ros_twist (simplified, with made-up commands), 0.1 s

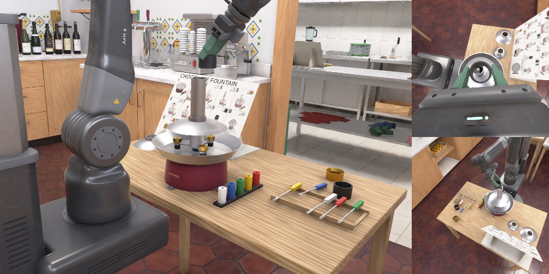R 443 15 1145, -16 60 -79, 97 26 0, 50. Base. Camera -366 -697 1219, 72 63 -29, 67 -75 3

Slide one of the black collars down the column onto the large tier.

twist: {linear: {x: -0.037, y: 0.035, z: -0.095}, angular: {x: 0.00, y: 0.00, z: 0.00}}
gripper: {position: 0.041}
cmd_vel: {linear: {x: 0.000, y: 0.000}, angular: {z: 0.00}}
